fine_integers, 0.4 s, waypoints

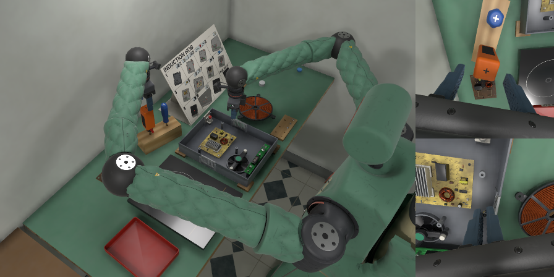R 669 -190 113, -1 0 -100, 45 -89 0, 8. L 898 99 252, 0 0 -100, -98 21 0, 64. Base. Camera 1 787 1289, 42 -51 -75, -76 -64 0
66884,-18984,11312,30568,7245,-89,810,89803,9906,25214,19769,-24369,-49,6402,0,0,0

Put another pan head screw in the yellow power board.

72556,-14556,8029,30293,8387,-13,0,89825,9979,25184,19766,-24369,-44,6402,11,3,0
